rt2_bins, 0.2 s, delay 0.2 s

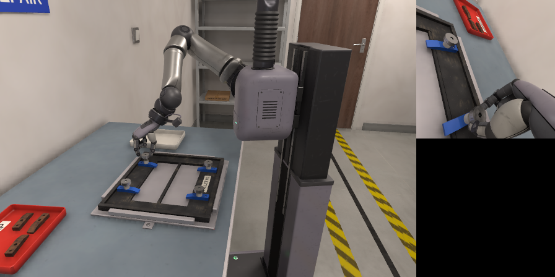R 417 -7 50, 0 0 -100, 97 26 0, 10, tips 13 23 104, 13 54 105, 5 38 52, -8 36 47. Base. Camera 289 825 458, -8 -91 -40, -100 9 0

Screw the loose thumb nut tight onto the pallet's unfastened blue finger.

0 127 129 127 128 128 121 255 128 128 128 128 128 128 128 128 128 128 128 128 128 128 128
